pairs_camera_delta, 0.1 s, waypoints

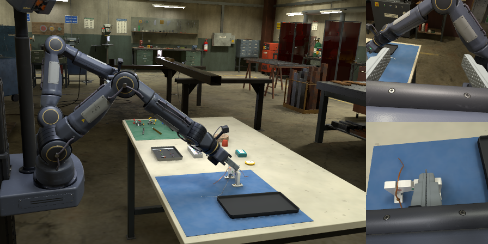R 206 176 1417, 72 59 37, 28 24 -93, 0. L -264 -164 1615, 35 31 -89, -94 4 -35, 110. Camera 1442, 4 -97 -24

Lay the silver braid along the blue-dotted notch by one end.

R: position x=+6 y=-1 z=+2 rotation rx=+0.0 ry=+0.0 rz=-0.1 grip=+2 | L: position x=+0 y=+0 z=+1
